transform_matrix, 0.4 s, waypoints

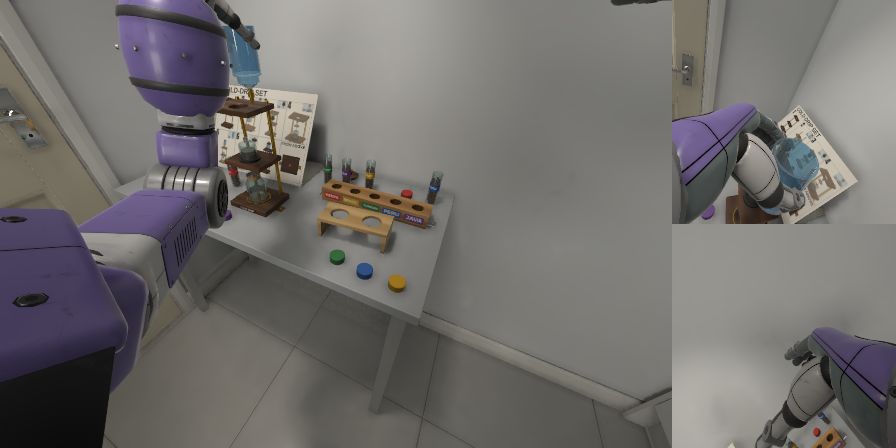R 443 92 484, 44 89 -13, 89 -43 15, 96, tips 15 -12 123, 21 106 124, 4 106 125, -13 107 122. L 502 596 419, 80 16 -59, 20 -98 1, 51, tips 15 -8 124, 24 -74 126, 6 -75 125, -10 -42 56. Base. Camera 180 57 450, 58 52 -63, 66 -75 0
right matrix: -0.074 0.893 0.444 0.443 0.186 -0.425 0.886 0.092 0.980 0.148 -0.135 0.484; gripper: 0.096; thumb: 0.015 -0.012 0.123; index: 0.021 0.106 0.124; middle: 0.004 0.106 0.125; ring: -0.013 0.107 0.122
left matrix: 0.573 0.198 0.795 0.502 0.124 -0.980 0.155 0.596 0.810 0.009 -0.586 0.419; gripper: 0.051; thumb: 0.015 -0.008 0.124; index: 0.024 -0.074 0.126; middle: 0.006 -0.075 0.125; ring: -0.010 -0.042 0.056
base: 0.000 0.000 0.000

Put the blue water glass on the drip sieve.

right matrix: -0.073 0.893 0.444 0.443 0.186 -0.426 0.886 0.092 0.980 0.148 -0.135 0.484
left matrix: 0.537 0.394 0.746 0.479 0.235 -0.919 0.316 0.669 0.810 0.005 -0.586 0.423; gripper: 0.036; thumb: 0.017 -0.029 0.122; index: 0.023 -0.066 0.123; middle: 0.006 -0.065 0.123
